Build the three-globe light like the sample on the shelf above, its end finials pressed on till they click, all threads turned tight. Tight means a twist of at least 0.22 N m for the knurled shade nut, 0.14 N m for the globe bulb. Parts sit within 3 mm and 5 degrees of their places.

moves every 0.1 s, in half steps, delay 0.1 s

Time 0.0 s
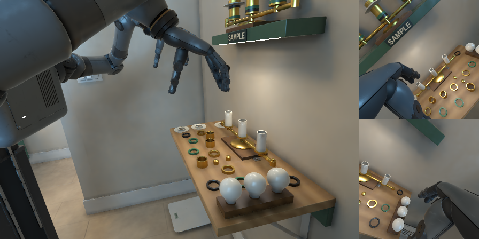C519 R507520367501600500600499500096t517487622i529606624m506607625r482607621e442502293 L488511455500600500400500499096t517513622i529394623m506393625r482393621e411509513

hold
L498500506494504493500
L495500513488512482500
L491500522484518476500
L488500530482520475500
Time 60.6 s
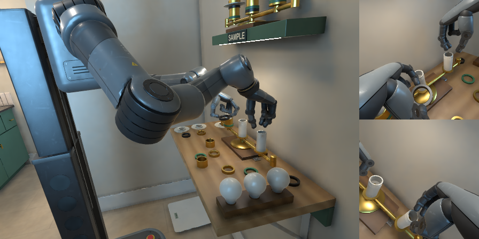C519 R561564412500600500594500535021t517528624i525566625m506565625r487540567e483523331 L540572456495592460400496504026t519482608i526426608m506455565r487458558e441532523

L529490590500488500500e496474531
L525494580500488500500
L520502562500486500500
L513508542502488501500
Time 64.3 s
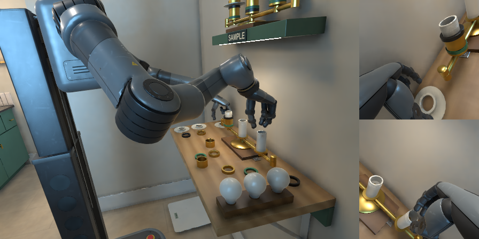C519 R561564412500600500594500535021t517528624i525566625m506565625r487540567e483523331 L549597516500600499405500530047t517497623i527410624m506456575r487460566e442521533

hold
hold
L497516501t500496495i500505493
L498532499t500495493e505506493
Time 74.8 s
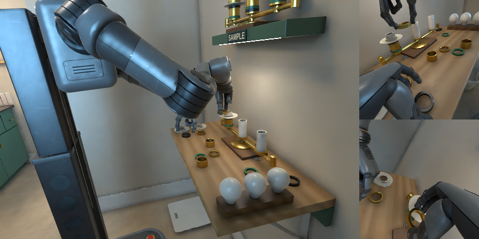C519 R543565471500600500535500594041t516515623i526572625m506572625r487541558e503522365 L497597490483592463405496532047t516497623i527411624m506456575r487460566e406516545

R540496549501480498500
R536502528503482499500
R521502511502490501500
hold
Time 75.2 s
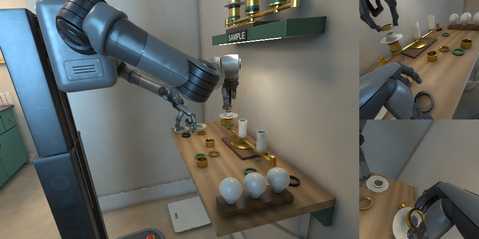C519 R550565479500600500523500597041t516515623i526572625m506572625r487541558e508518375 L497598490483591463405496532047t516497623i527411624m506456575r487460566e406516545

R499500497501500498500
hold
hold
R502512501
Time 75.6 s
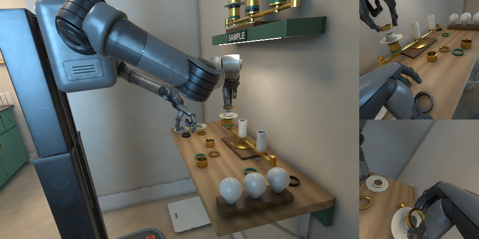C519 R550565479501600500523500597041t516515623i526572625m506572625r487541558e508518375 L497597490483591463405496532047t516497623i527411624m506456575r487460566e406516545

R503522499
R499522497
R498516499
R500512500
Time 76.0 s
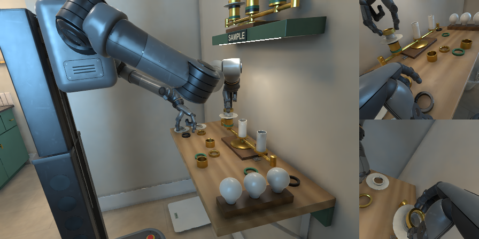C519 R551570479501600500523500597041t516515623i526572625m506572625r487541558e507520375 L497597490483591463405496532047t516497623i527411624m506456575r487460566e407516545

R500510500
R498508499
R500506500500506500500
R501504498500540500500
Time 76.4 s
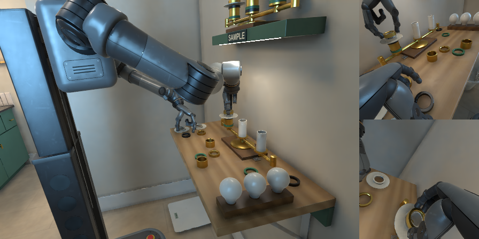C519 R551571479501600500524499597041t516515623i526572625m506573625r487541558e506520375 L497597490483591463405496532047t516497623i527411624m506456575r487460566e406516545

R501504498500578500500
R503502499500598500500
R503502499500604500500
R503502497498608499500e464532561
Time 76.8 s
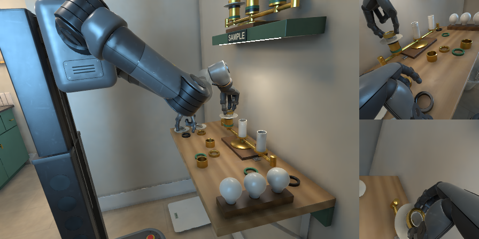C519 R551571479500600501579500561041t516516623i526572625m506573625r487541558e498530380 L497597490483592463405496532047t516497623i527411624m506456575r487460566e406516545

R502502496498606499500e477514571
R502500496498572499500
R501500498498530499500
hold
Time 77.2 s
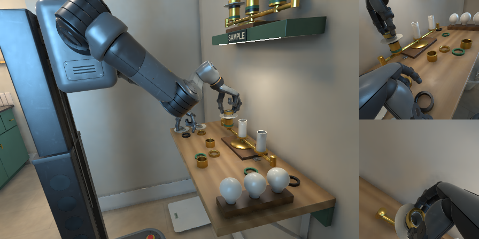C519 R551572479500600500599500513041t516515623i526572625m506573625r487541558e495532390 L497598491483591463405496532047t516497623i527411624m506456575r487460566e406516545

hold
R481504494t501505500i500497499r500501500
R464510487500500500500t500502500i500499500m500498500e491512479
R468510467t499498500i500497500m500498500r500499500
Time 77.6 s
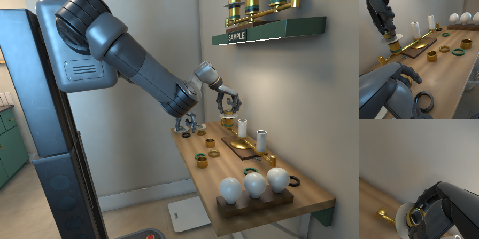C519 R550572478501600500599498512043t517519623i527580625m506578626r487542558e494533389 L498598491483591463405496532047t516497623i527411624m506456575r487460566e407516545

R474510448t499495500i499494500m500496499r500499500
R461508449t499495500i499490499m500498499
R442502467t500495500i499489499m500502499
R424500494t500494500i499493499m500505500
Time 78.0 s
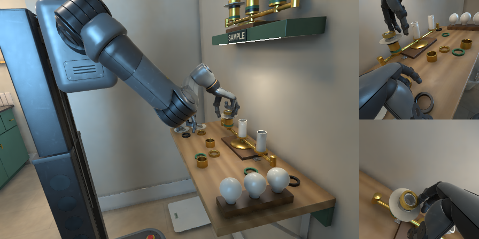C519 R544573468501600500599499511048t516514623i527582625m506575625r487541558e492536380 L498597490483592463405496532047t516497623i527411624m506456575r487460566e407516545

R424500516t501492500i501507500m500510500r500499504 L498500506
R442500550t501495500m500509500r500499506e491504537
R471500575t501498500i501506500e504490569
R513498573t500501500r500500505e512478570 L503500497
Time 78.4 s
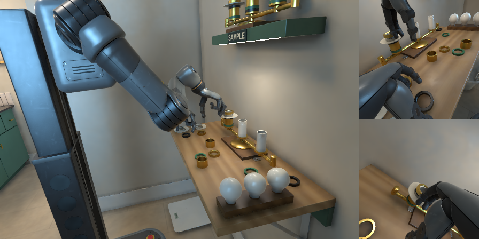C519 R530573476501600500599499512061t517507623i527585625m506584625r487540562e488539382 L497597491483591463405496532047t516497623i527411624m506456575r487460566e406516545

R549500555
R563500531
R568502504r500500501
R559504473m500506500
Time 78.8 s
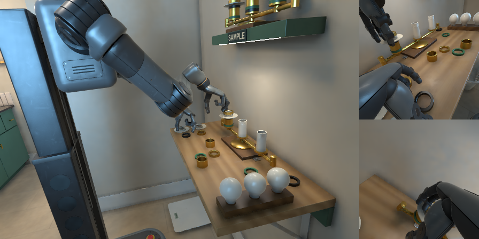C519 R539573487500600500599500513058t517508623i527585625m506581624r487540566e491534395 L497597491484591463405496532047t516497623i527411624m506456575r487460566e406516545

R545504445
R530504424m500502500
R508502423m500496500 L499498493
R483500437m500495500e494514441
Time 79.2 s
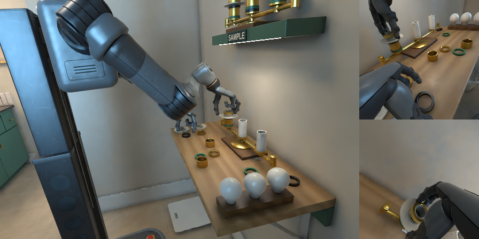C519 R548573476500600500599500513065t517508623i527590625m506589625r487540566e493534389 L498598490483591463405496532047t516497623i527411624m506456575r487460566e406516545

R461500453i499493500
R441500475i499491500m500498500
R427500498i499491500 L497500503
R429500535i499493500m500499500 L497498503
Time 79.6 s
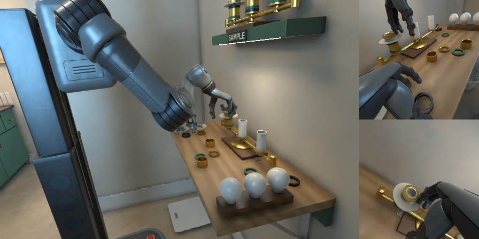C519 R536573468500600500599499512060t517508623i527584624m506586625r487540566e488539378 L497598490483591463406496532047t516497623i527411624m506456575r487460566e407516545

R447498565i500499500
R487500577i500502500e508486570
R528502572i500503500e519472569
R554500548 L503502499
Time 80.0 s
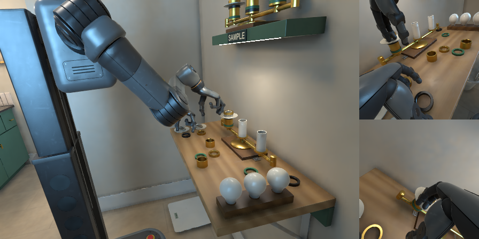C519 R531573482500600500599500512059t517508623i527583625m506585625r487540566e488538388 L497597491483592463405496532047t516497623i527411624m506456575r487460566e406516545

R564500518
R562502487i500501500m500503500
R554502460m500504500
R542502435m500505500 L502498496
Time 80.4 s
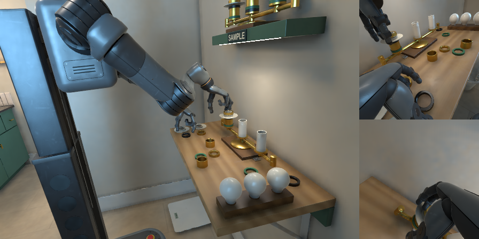C519 R543573487500600501599500514060t517509623i527585625m506585624r487540566e492533396 L497598491484591463405496532047t516497623i527411624m506456575r487460566e406516545

R522504420m500499500
R495502424m500495500e496516436 L501496492
R475500435m500496500 L499498497
R452500465i499492501 L497500503
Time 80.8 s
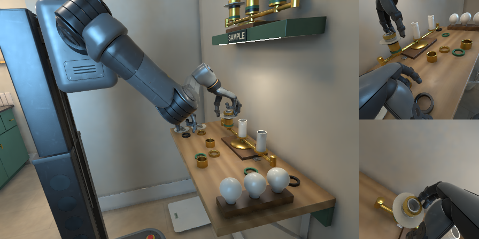C519 R547573471500600500599500512064t517509623i528591624m506587624r487540566e493535384 L498597490483592463405496532047t516497623i527411624m506456575r487460566e407516545

R436500488i499491501
R425500519i499491500 L496500505
R429500546
R464498572i500500499e499494560
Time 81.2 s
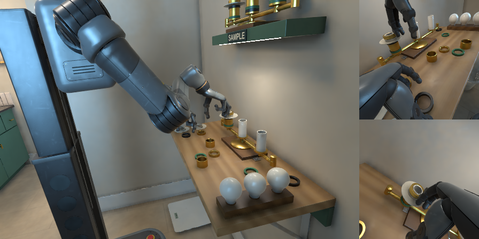C519 R531573473501600500599499512059t517508623i527582625m506586624r487540566e487540382 L497597490483592463405496532047t516497623i527411624m506456575r487460566e406516545

R502500583i500503500e512478576
R537502561e516474561
R562500528e519474532 L503500497
R567500500i500501500
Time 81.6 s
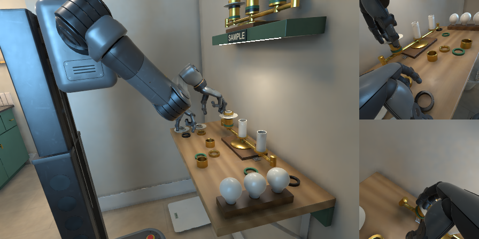C519 R535573486500600499599500512059t517509623i527584624m506584624r487540566e489536394 L497597491483591463405496532047t516497623i527411624m506456575r487460566e406516545

R562500476
R544502451
R532504424m500502500 L502500496
R511504418
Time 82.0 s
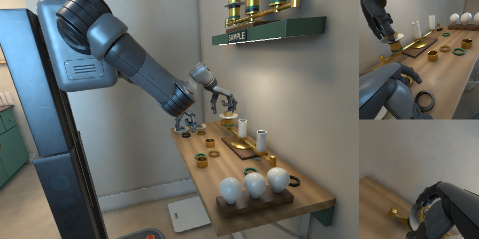C519 R547573480500600500599500513064t517509623i527586624m506592625r487540566e493534389 L498598491483591463405496532047t516497623i527411624m506456575r487460566e406516545

R491500427m500493500
R467500449i499493501e488516450
R452500474i499492501
R485502483i499491501 L496500505
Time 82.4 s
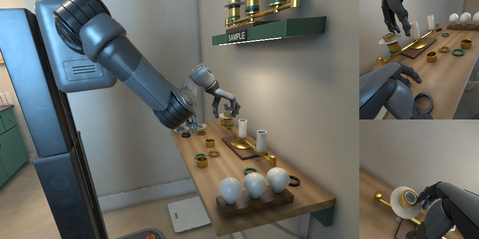C519 R542573467501600500599499511062t517508623i527589625m506585625r487540566e490537379 L498597490483592463406496533047t516497623i527411624m506456575r487460566e407516545

R529502488i499492500
R552500515i500497500 L499500502
R552500546i500502500
R528500557
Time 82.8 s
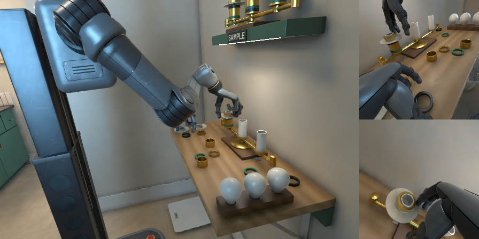C519 R549573470500600500599500512058t517508623i527582625m506585625r487540566e492536380 L497597490483592463405496532047t516497623i527411624m506456575r487460566e406516545

R503500551i500503500
R493498527 L501500498
R495498507
hold
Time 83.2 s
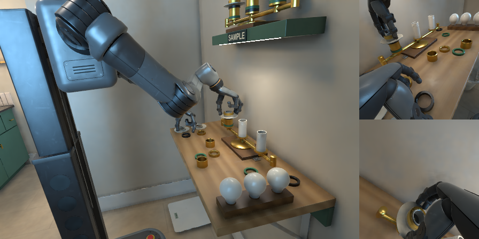C519 R551573479500600500599500512060t517509623i527585625m506585625r487540566e494533391 L497598491483591463405496532047t516497623i527411624m506456575r487460566e406516545

hold
L499500502
hold
R500500500500478500500t500498500i500502500m500503500e512494477
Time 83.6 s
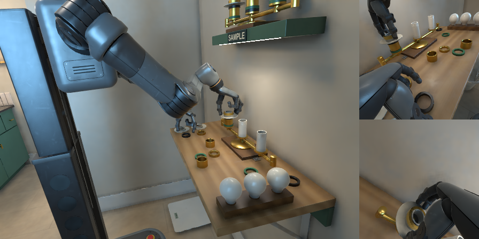C519 R551574478500600500599500512060t517509623i527585625m506585625r487540566e494533390 L497598490483591463405496532047t516497623i527411624m506456575r487460566e407516545

R501500498500438500500
R501500498500412500500m500502500
R499500497502404501500
R498500499502402501500
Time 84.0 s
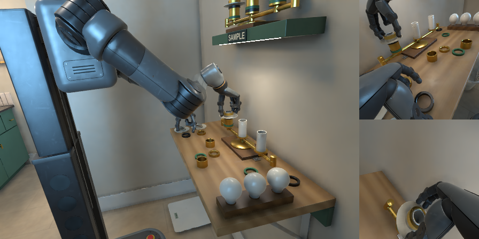C519 R551574478500600500576500565064t517507623i527587625m506587625r487540566e499529378 L497597490483592463405496532047t516497623i527411624m506456575r487460566e406516545

R500500500502402501500
R500498500502404501500
R500498500501406503500
R500498500501424503500
